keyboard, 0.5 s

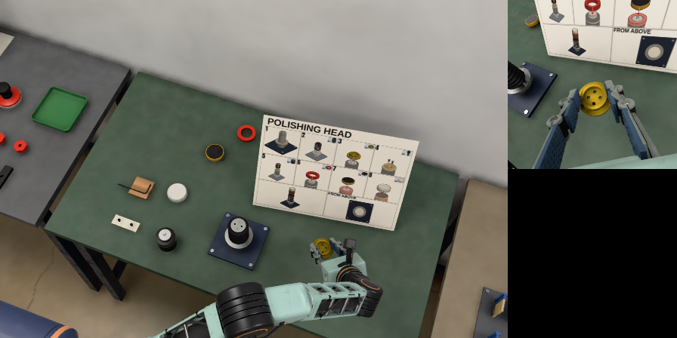R 189 1492 573, -21 70 69, 96 0 28, 42. Base. Camera 1614, 0 88 48, 100 0 0

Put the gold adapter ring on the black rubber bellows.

> a71 r23 w20 q21 x9
